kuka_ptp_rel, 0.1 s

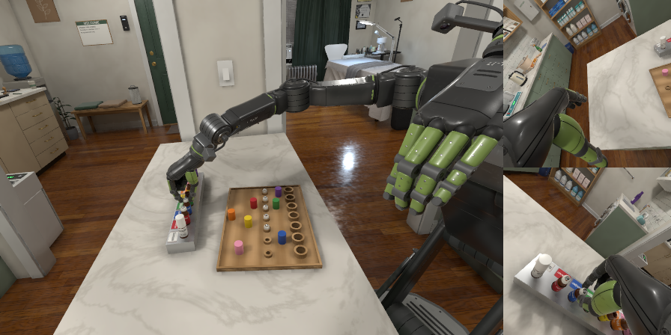R joints 86 41 -92 58 -116 53 -136, 692 -362 91, 4 -1 -100, 96 -28 4, 4, tips 15 32 125, 16 59 126, 6 43 74, -10 40 65, -22 39 59. L joints 113 41 -77 113 82 -98 71, 448 129 335, 0 0 -100, -100 0 0, 96, tips 15 12 123, 21 -106 124, 4 -106 125, -13 -107 122, -28 -104 102. Torso joints 452. Base. Camera 746 290 511, -33 -81 -48, -91 41 -6

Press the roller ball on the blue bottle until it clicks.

R: PTP_REL {A1 0.32, A2 0.08, A3 0.07, A4 0.16, A5 0.12, A6 0.36, A7 -0.11}
R: GRIP(0.0)
R: SET_thumb({thumb_x 0.0, thumb_y 1.1, thumb_z -0.1})
